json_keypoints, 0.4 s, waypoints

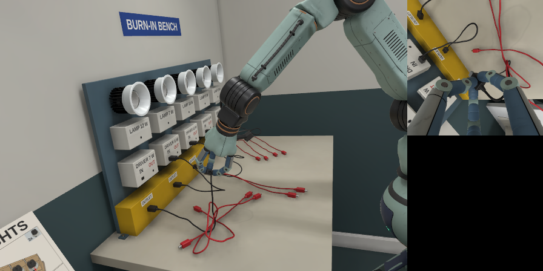R 511 205 976, 50 -20 -84, -27 88 -38, 7, tips 0 -4 142, 15 4 146, -14 4 146. Base. Camera 180 926 1298, 41 -87 -27, -91 -39 -13
{"arm": {"points": [450.9, 229.4, 1076.9, 515.1, 193.0, 981.3, 507.6, 217.2, 971.0], "thumb": [0.0, -4.2, 142.5], "index": [15.1, 4.4, 146.4], "middle": [-14.5, 4.4, 146.0]}, "base": [0.0, 0.0, 0.000]}

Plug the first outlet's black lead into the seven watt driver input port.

{"arm": {"points": [491.9, 236.0, 1061.6, 582.3, 212.5, 984.1, 560.8, 231.1, 961.8], "thumb": [0.0, 10.0, 133.1], "index": [-16.9, -8.7, 123.4], "middle": [17.0, -9.5, 123.5]}}
